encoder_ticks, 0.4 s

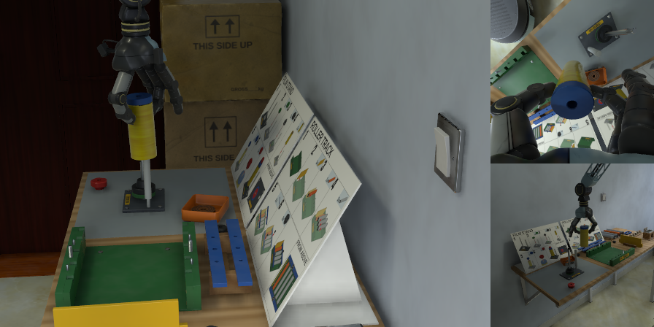R joints -73 56 -26 90 33 42 -43, 478 615 257, 1 1 -100, 25 97 1, 51, tips 0 -37 165, 30 96 176, 0 37 166, -30 95 175. Torso joints 759. Camera 1217 -962 723, -29 90 -32, 95 30 -1
1216,2680,1752,3068,2421,2523,1558,51,0,-37,165,30,96,176,0,37,166,-30,95,175,759

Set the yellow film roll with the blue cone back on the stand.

1168,2678,1746,2971,2375,2613,1555,36,0,-24,160,30,95,176,0,16,159,-30,95,175,759
